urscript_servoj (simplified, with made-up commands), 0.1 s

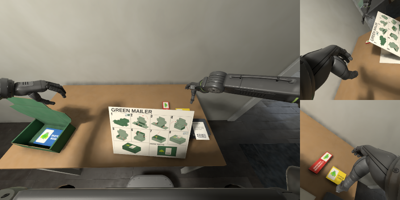R joints 111 59 -124 113 60 -46 73, 541 -230 236, 0 14 -99, 100 -2 0, 81, tips 13 -19 99, 17 97 99, 3 98 101, -10 98 98, -24 95 81. L joints 38 107 -43 108 148 -49 -64, 416 392 343, 17 -20 -97, -62 74 -26, 36, tips 13 -15 104, 18 -63 105, 4 -63 105, -11 -64 102, -23 -66 92. Torso joints 774. Base. Head 0 49. Camera 131 0 661, 66 0 -75, 0 -100 0
right: servoj([1.9330, 1.0238, -2.1668, 1.9756, 1.0397, -0.8095, 1.2792])
right: rq_move(0)
right: set_thumb([0.013, -0.019, 0.099])
right: set_index([0.017, 0.097, 0.099])
right: set_middle([0.003, 0.098, 0.101])
right: set_ring([-0.010, 0.098, 0.098])
right: set_little([-0.024, 0.095, 0.081])
left: servoj([0.6585, 1.8742, -0.7529, 1.8899, 2.5772, -0.8606, -1.1242])
left: rq_move(142)
left: set_thumb([0.013, -0.015, 0.104])
left: set_index([0.018, -0.063, 0.105])
left: set_middle([0.004, -0.063, 0.105])
left: set_ring([-0.011, -0.064, 0.102])
left: set_little([-0.023, -0.066, 0.092])
set_torso([0.774])
set_base([0.000, 0.000, 0.0000])
set_head([-0.0025, 0.8510])

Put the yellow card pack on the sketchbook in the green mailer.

right: servoj([1.7409, 0.9983, -2.1473, 1.8686, 0.8718, -0.7016, 1.3454])
right: set_middle([0.003, 0.098, 0.102])
right: set_ring([-0.011, 0.098, 0.097])
left: servoj([0.6585, 1.8739, -0.7514, 1.8896, 2.5767, -0.8618, -1.1227])
left: set_thumb([0.013, -0.014, 0.104])
left: set_index([0.017, -0.063, 0.105])
left: set_ring([-0.011, -0.063, 0.102])
set_base([0.000, 0.000, 0.0001])
